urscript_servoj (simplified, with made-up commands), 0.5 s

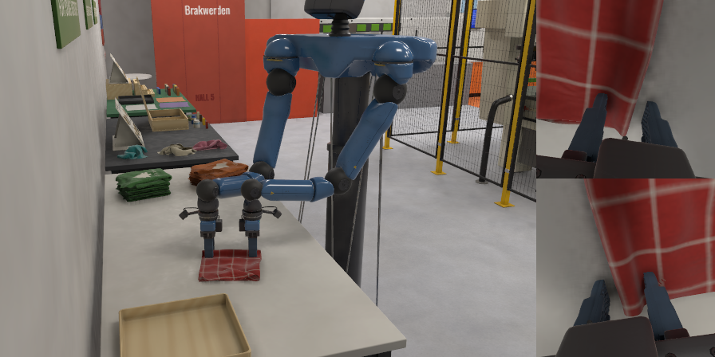R joints 4 16 85 1 -100 -125, 541 -241 14, 3 2 -100, 85 53 4, 39. L joints -42 24 73 -2 -97 -17, 461 -114 13, 3 2 -100, -85 -52 -4, 39. Torso joints 684. Base. Camera 1805 734 800, -82 -48 -31, -50 86 0
right: servoj([0.0653, 0.2845, 1.4841, 0.0207, -1.7381, -2.1859])
right: rq_move(150)
left: servoj([-0.7283, 0.4265, 1.2691, -0.0364, -1.6921, -0.2984])
left: rq_move(149)
set_torso([0.684])
set_base([0.000, 0.000, 0.0000])

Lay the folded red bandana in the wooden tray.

right: servoj([0.0626, 0.3016, 1.4510, 0.0266, -1.7317, -2.1823])
right: rq_move(196)
left: servoj([-0.7147, 0.4337, 1.2525, -0.0324, -1.6846, -0.3110])
left: rq_move(202)
set_base([0.000, 0.000, 0.0001])
